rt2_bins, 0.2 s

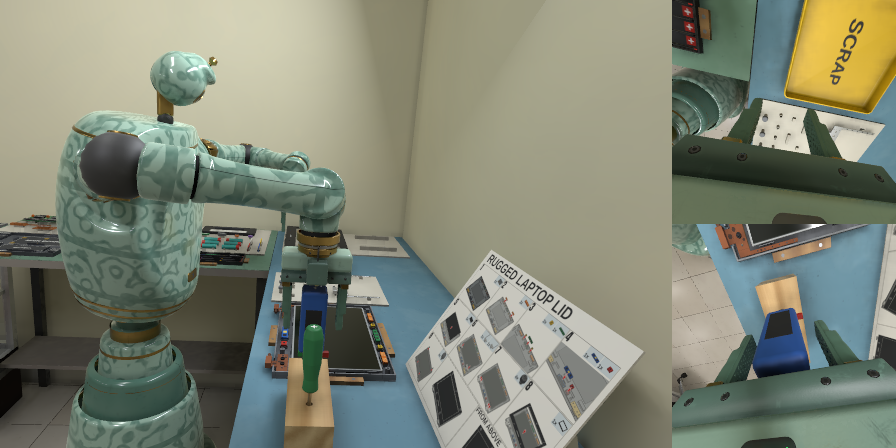R 509 -401 169, 0 -1 -100, 99 13 0, 75. L 362 357 144, 0 0 -100, 99 13 0, 54. Base. Camera 565 -1100 488, -4 98 -21, 100 6 7

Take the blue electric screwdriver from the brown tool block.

0 128 128 127 130 128 128 174 128 128 128 128 128 128 130 128 128 128
